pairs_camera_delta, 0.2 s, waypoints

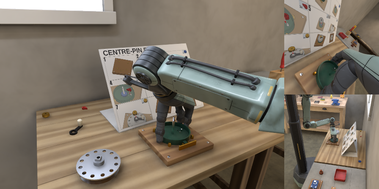R 96 112 604, 0 93 37, 70 -26 66, 101, tips 21 -3 149, 31 116 150, 8 117 150, -14 51 67. Base. Camera 365, 1 -93 -37

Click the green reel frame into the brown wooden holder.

position x=+0 y=-1 z=+0 rotation rx=-0.2 ry=-0.3 rz=+0.1 grip=+1 thumb thumb_x=+0 thumb_y=-1 thumb_z=+0 index index_x=+0 index_y=+1 index_z=+0 middle middle_x=+0 middle_y=+1 middle_z=+0 ring ring_x=+0 ring_y=+0 ring_z=+0
